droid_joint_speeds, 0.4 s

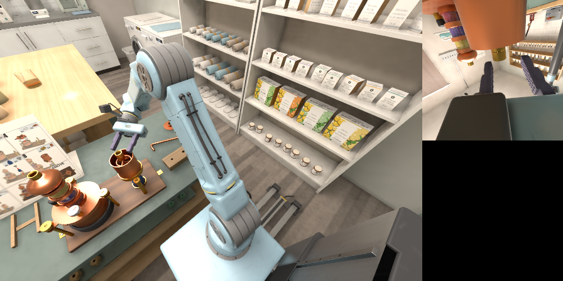R joints 3 34 7 101 4 128 -10, 453 160 239, -63 74 -24, -75 -66 -3, 45. Torso joints 419. Base. Camera -1 134 644, 51 -43 -75, -65 -76 0

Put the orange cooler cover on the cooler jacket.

[0.05, 0.10, -0.16, -0.33, -0.26, -0.33, -0.26, 0.37, 0.000, 0.000, 0.000, 0.000]
